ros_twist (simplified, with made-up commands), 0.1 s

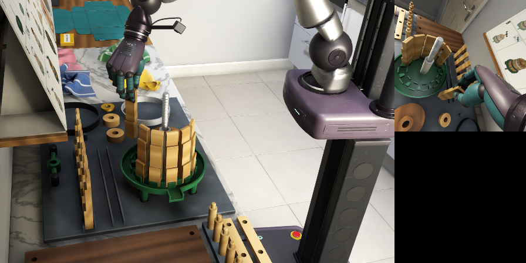R 606 83 215, 0 -8 -100, 47 88 -7, 3, tips 15 33 124, 23 52 125, 4 50 126, -9 41 58, -20 38 54. Base. Camera 630 1134 791, -16 -83 -54, -99 14 7

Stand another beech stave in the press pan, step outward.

twist: {linear: {x: -0.091, y: 0.033, z: 0.043}, angular: {x: -0.07, y: -0.09, z: 1.28}}
gripper: {position: 0.000}
thumb: {thumb_x: 0.000, thumb_y: 0.000, thumb_z: 0.000}
index: {index_x: 0.000, index_y: 0.000, index_z: 0.000}
middle: {middle_x: 0.000, middle_y: 0.000, middle_z: 0.000}
ring: {ring_x: 0.000, ring_y: 0.000, ring_z: 0.000}
little: {little_x: 0.000, little_y: 0.000, little_z: 0.000}
cmd_vel: {linear: {x: 0.000, y: 0.000}, angular: {z: 0.00}}
